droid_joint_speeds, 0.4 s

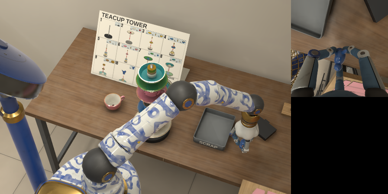R joints 37 58 -14 70 14 54 47, 474 -404 84, -1 1 -100, -16 -99 -1, 19, tips 0 -17 146, 15 9 146, -16 10 147. Torso joints 536. Camera -632 -431 1686, 59 23 -78, 34 -94 -2

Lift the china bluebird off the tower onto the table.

[0.06, 0.34, 0.00, -0.21, 0.08, -0.13, 0.11, 0.97, 0.000, 0.000, 0.000, 0.000, 0.000, 0.000, 0.000, 0.000, 0.000, 0.000]
